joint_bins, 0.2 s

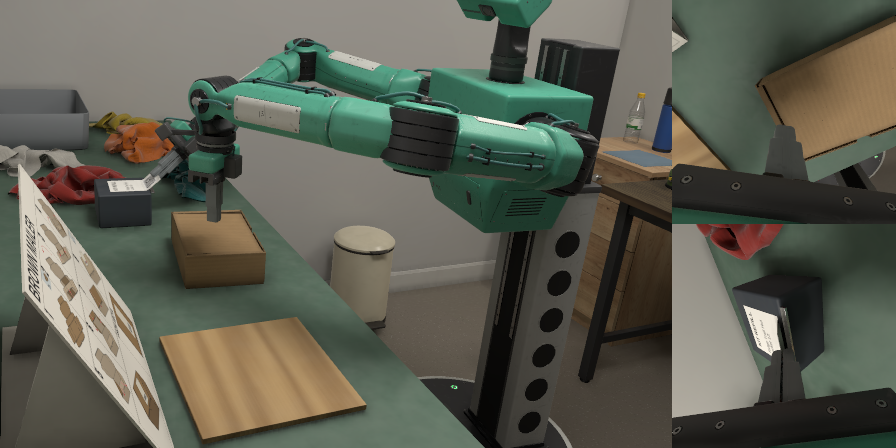R joints 103 52 -113 101 -125 36 -27, 743 -260 920, 74 23 -64, -65 -3 -76, 0. L joints 102 23 -99 76 102 -89 17, 683 107 956, -1 -1 -100, -58 -81 1, 0. Torso joints 532. Base. Camera 899 1267 1395, -34 -87 -35, -94 33 8

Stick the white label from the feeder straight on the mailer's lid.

128 129 128 129 128 128 128 0 128 128 128 128 128 128 128 0 128 128 128 128
